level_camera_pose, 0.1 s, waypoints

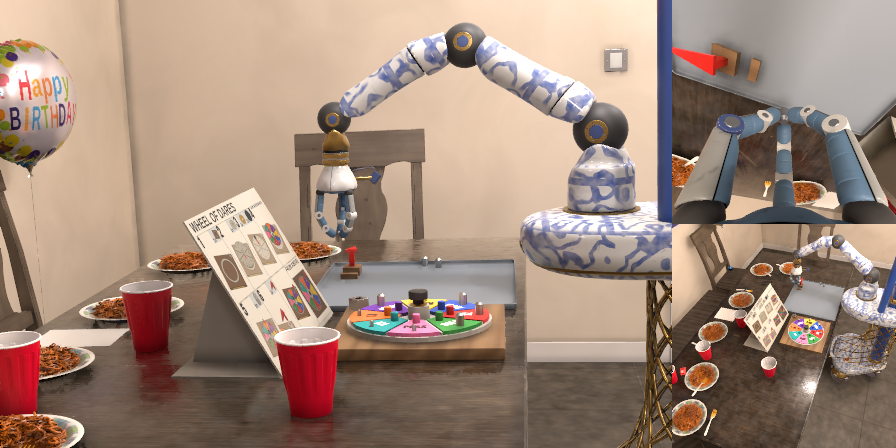R -15 404 2396, -1 100 0, -30 0 -95, 11, tips 0 -13 146, 12 7 146, -11 6 146. Base. Camera 1292, -1 16 99, 100 5 0
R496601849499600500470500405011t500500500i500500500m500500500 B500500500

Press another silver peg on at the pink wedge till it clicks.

R500601833500600500469500405000t500505498i493496496m508495496
